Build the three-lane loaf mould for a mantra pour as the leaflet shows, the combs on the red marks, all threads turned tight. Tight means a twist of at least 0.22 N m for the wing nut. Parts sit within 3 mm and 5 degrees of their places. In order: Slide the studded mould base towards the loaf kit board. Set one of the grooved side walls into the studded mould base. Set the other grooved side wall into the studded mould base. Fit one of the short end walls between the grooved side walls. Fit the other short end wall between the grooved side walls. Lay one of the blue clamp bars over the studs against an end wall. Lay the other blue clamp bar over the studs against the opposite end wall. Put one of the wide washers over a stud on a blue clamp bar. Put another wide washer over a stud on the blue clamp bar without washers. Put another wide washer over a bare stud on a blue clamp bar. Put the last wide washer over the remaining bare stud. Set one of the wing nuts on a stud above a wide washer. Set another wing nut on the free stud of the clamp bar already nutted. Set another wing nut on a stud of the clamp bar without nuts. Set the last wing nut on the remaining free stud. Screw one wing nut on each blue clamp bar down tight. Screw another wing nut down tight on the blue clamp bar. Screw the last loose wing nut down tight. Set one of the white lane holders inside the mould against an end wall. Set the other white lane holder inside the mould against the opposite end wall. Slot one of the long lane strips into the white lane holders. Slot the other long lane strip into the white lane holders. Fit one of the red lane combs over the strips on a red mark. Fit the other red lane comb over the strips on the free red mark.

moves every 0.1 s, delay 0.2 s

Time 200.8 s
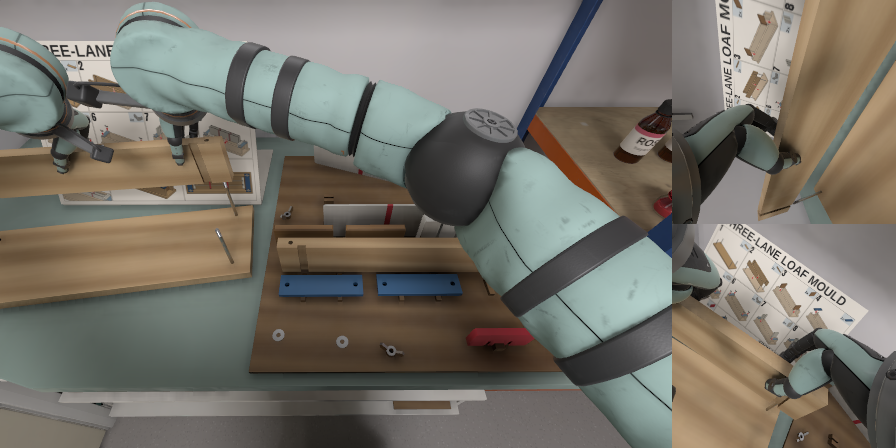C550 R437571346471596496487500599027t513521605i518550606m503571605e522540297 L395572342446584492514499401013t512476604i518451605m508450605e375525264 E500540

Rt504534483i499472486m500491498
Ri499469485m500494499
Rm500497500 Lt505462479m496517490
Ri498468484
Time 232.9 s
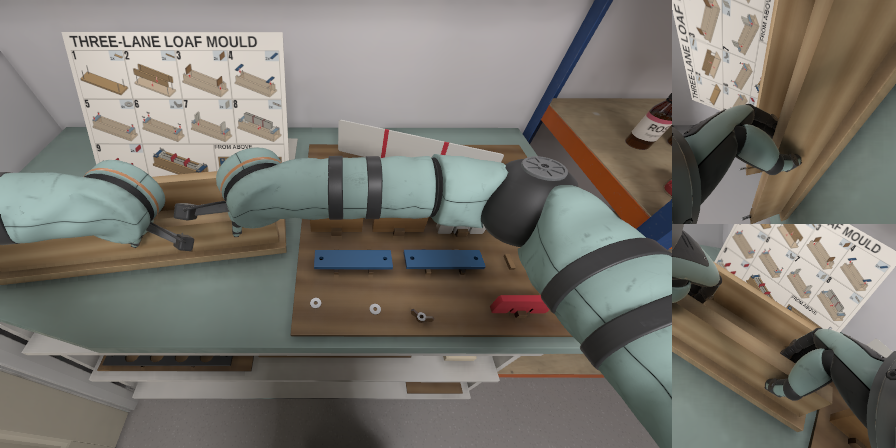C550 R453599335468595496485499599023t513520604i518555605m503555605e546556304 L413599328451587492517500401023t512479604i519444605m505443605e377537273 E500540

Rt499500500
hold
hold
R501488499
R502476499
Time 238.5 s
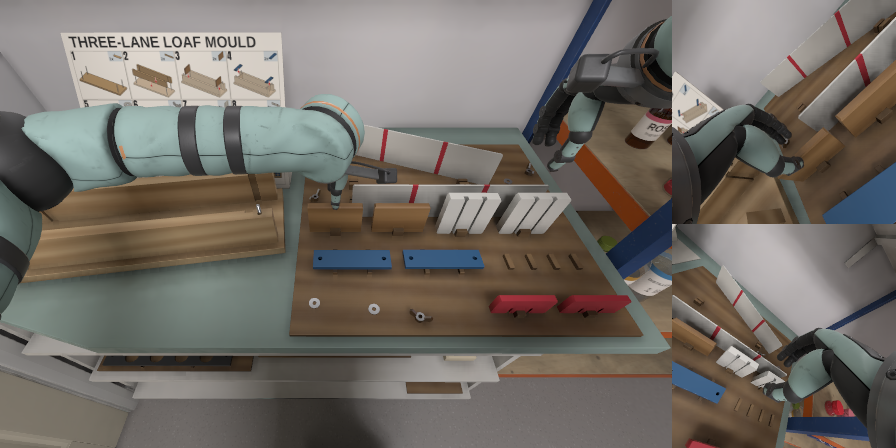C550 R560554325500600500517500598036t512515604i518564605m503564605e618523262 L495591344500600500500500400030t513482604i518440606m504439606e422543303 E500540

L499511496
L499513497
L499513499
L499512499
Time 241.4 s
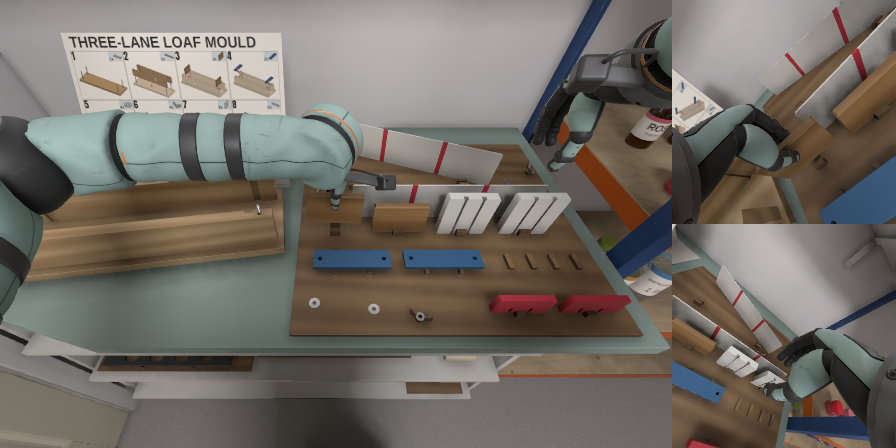C550 R560554325500600500517500598036t512515604i518564605m503564605e618523262 L495593343500600500500500400008t513473604i518453606m503452605e422544303 E500540

L499486499
L498471499501501500500
L495456499500505500500
L490447500500511500500
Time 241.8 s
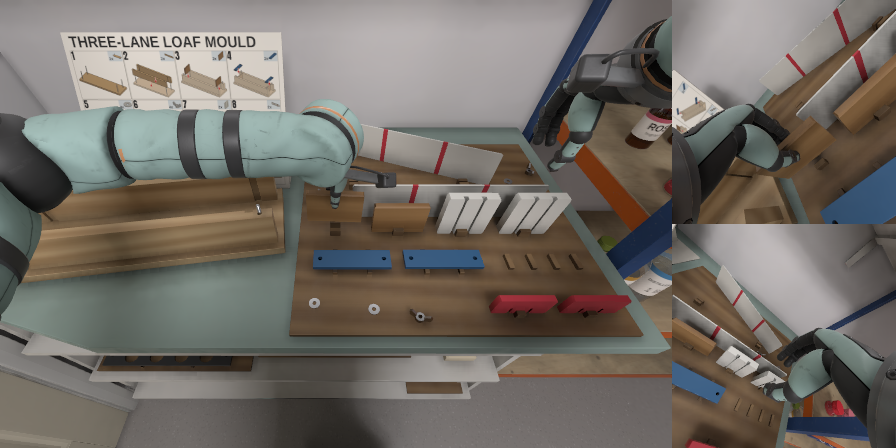C550 R560554325500600500517500598036t512515604i518564605m503564605e618523262 L495589343500600500500500400008t513473604i518453606m503452605e421540303 E500540

L479455502500521500500
L469470503499530499500
L464485504499535499500
L464495504500537499500
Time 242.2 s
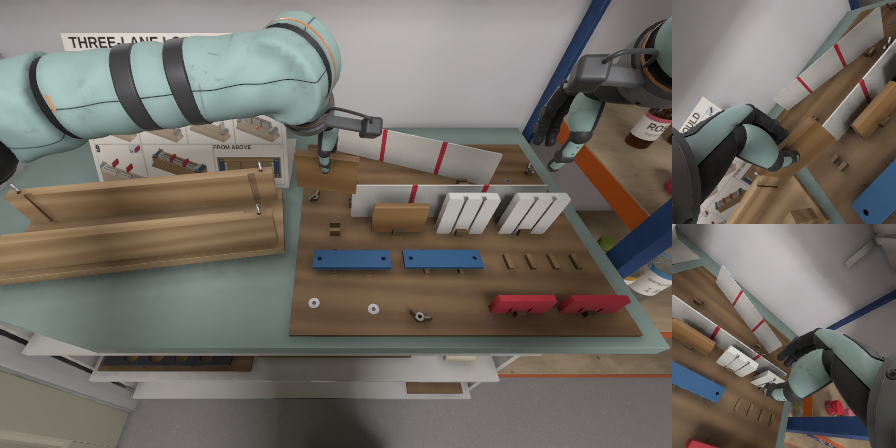C550 R559554325500600501517500599036t512515604i518564605m503564605e618523262 L489570344500600500476500403008t513473604i518453606m503452605e409536299 E500540

L465498504500537499500e472527487
L465499505500536499500
L465499504500536500500
L466500504500536500500
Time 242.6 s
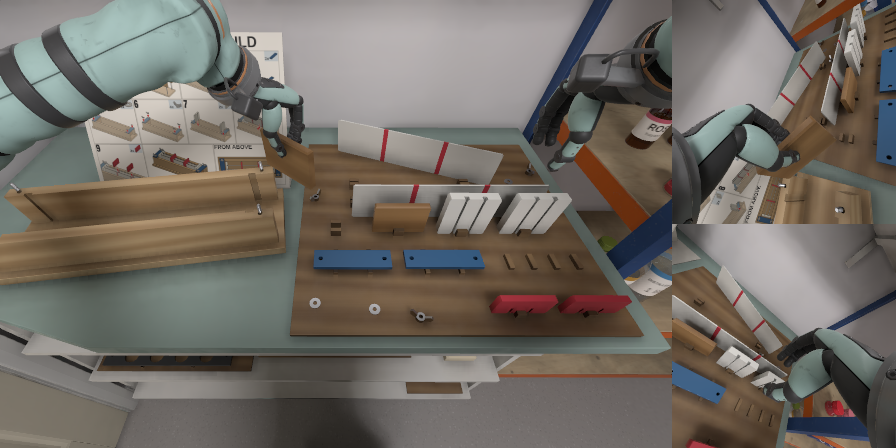C550 R560554325500600500517500598036t512515604i518564605m503564605e619523262 L474568346502600499428500430008t513473604i518453606m503452605e396546292 E500540

L470506503500533500500
L475512502500528500500
L485517501500517501500
L495519500500507501500
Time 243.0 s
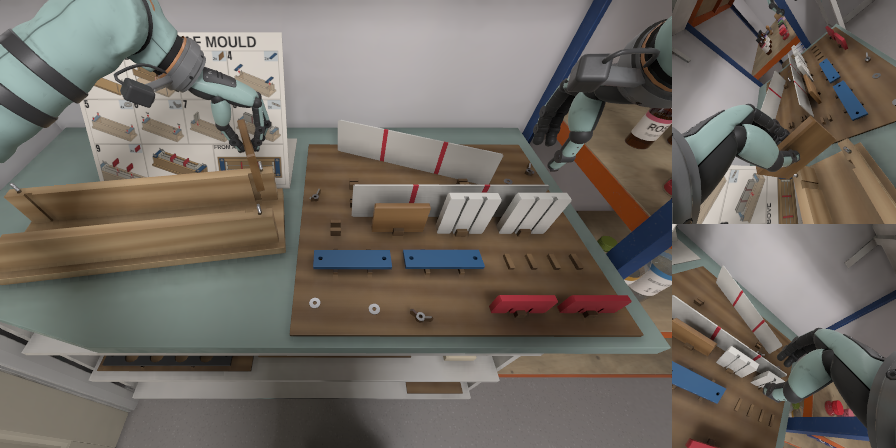C550 R560554325500600501517500598036t512515604i518564605m503564605e618523262 L460570348502600498403502474008t513473604i518453606m503452605e394551291 E500540

L499511499
L500502498
L500499498
hold
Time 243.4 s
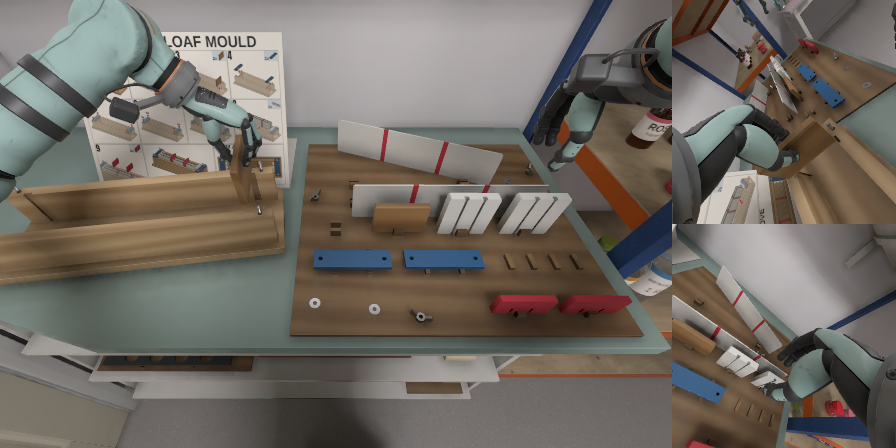C550 R560554325500600500517500598036t512515604i518564605m503564605e618523262 L457576349502600497401501485008t513473604i518453606m503452605e395554291 E500540

hold
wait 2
L501498499
hold
hold
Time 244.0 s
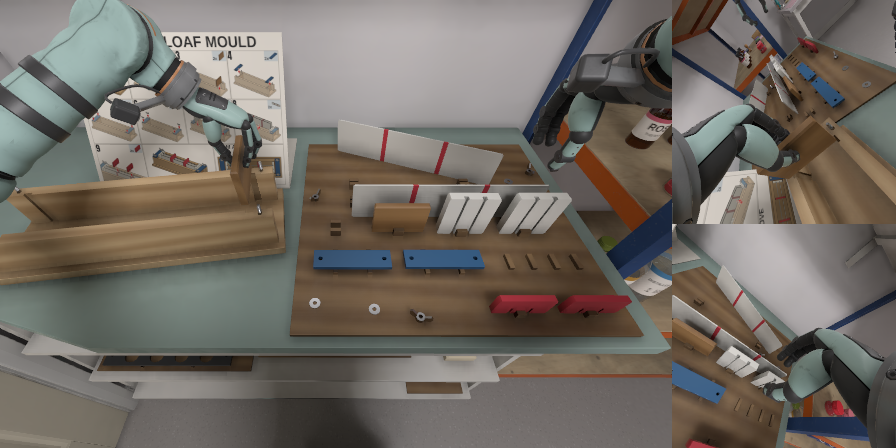C550 R560554325500600500517500598036t512515604i518564605m503564605e618523262 L457576349501600497401501485008t513473604i518453606m503452605e395554291 E500540

hold
L502503498
L503508498500499500500
L501508499
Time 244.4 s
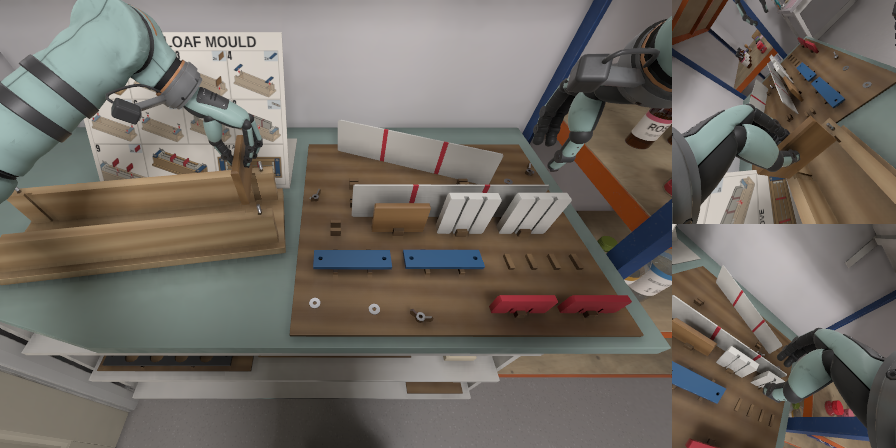C550 R560554325500600500517500598036t512515604i518564605m503564605e618523262 L458577349501600497401501485008t513473604i518453606m503452605e395555291 E500540

L500506499
L500506499
L500505498
L499502498
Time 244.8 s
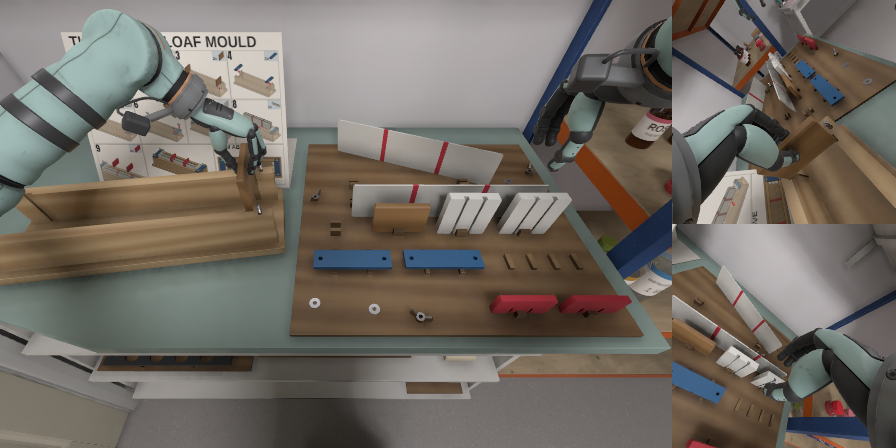C550 R560554325500600500517500598036t512515604i518564605m503564605e618523262 L458581349501600497401501484008t513473604i518453606m503452605e395557291 E500540

hold
L500498499
hold
L500500499
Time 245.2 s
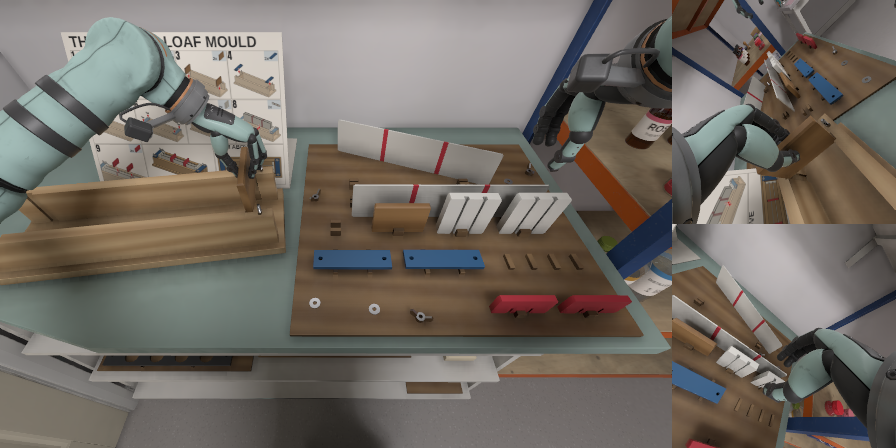C550 R560554325500600500517500598036t512515604i518564605m503564605e618523262 L458582348501600497401501484008t513473604i518453606m503452605e394558291 E500540

L500506499
L499513499
L499517499t502487496m500503499
L499518499500499500500
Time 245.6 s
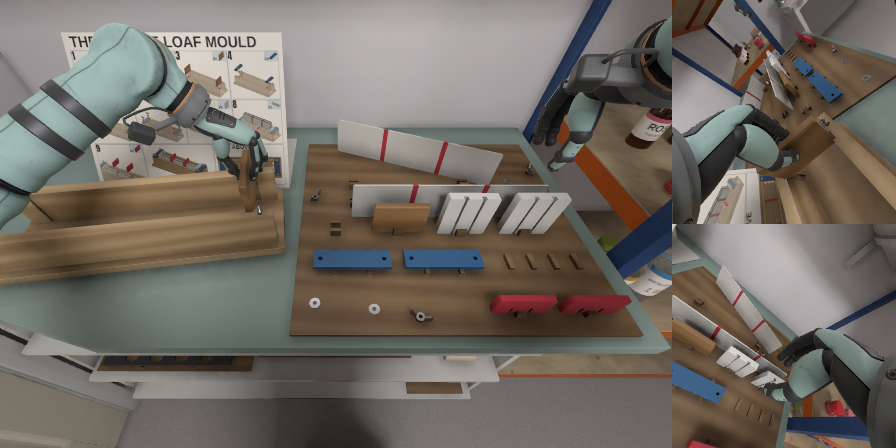C550 R560554325500600500517500598036t512515604i518564605m503564605e618523262 L458585349501600497401501484008t513473604i518453606m503452605e394560290 E500540

L500518499
L500518499
L499516499
L499512499
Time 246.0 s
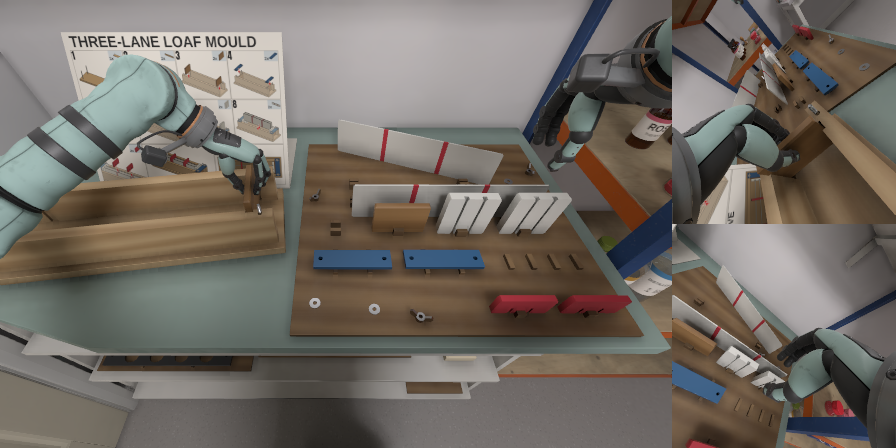C550 R560554325500600500517500598036t512515604i518564605m503564605e618523262 L458594349501600497401501483008t513473604i518453606m503452606e395565289 E500540

L500506499
hold
hold
hold
